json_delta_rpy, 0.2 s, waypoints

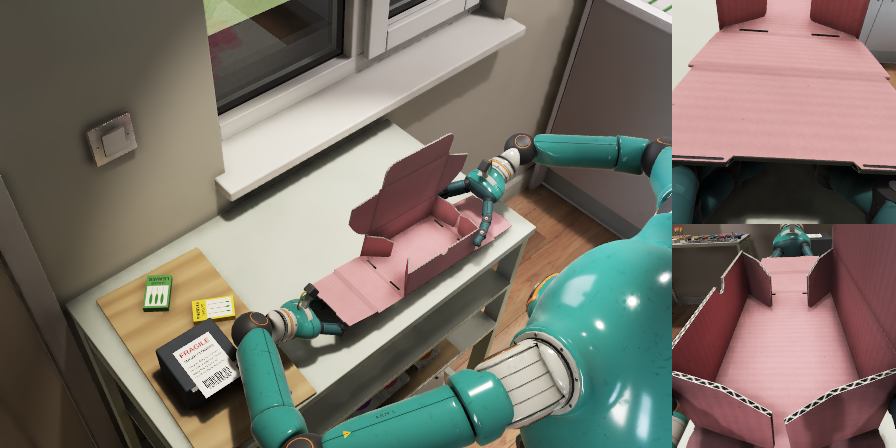R 463 -94 81, -4 96 -29, 100 5 1, 126, tips 0 -76 145, 12 71 147, -12 70 147. L 467 224 34, -2 -86 -50, -100 2 0, 20, tips 0 19 146, 12 -18 147, -12 -18 147. Base. Camera -142 800 1242, 49 -45 -75, -66 -75 2

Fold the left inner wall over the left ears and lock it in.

{"right": {"position": {"x": -0.6, "y": 2.8, "z": -32.8}, "rotation": {"roll": -4.5, "pitch": 0.2, "yaw": 0.0}, "grip": 0.91, "thumb": {"thumb_x": 0.0, "thumb_y": 26.9, "thumb_z": 7.2}, "index": {"index_x": 0.0, "index_y": -17.8, "index_z": 5.4}, "middle": {"middle_x": 0.0, "middle_y": -19.2, "middle_z": 5.0}}, "left": {"position": {"x": -0.1, "y": -1.0, "z": -1.0}, "rotation": {"roll": 0.0, "pitch": 0.1, "yaw": 0.0}, "grip": 0.15, "thumb": {"thumb_x": 0.0, "thumb_y": 0.1, "thumb_z": 0.0}, "index": {"index_x": 0.0, "index_y": 0.4, "index_z": -0.1}, "middle": {"middle_x": 0.0, "middle_y": -0.1, "middle_z": 0.0}}, "base": {"forward": 0.0, "left": 0.1, "turn_left": 0.0}}
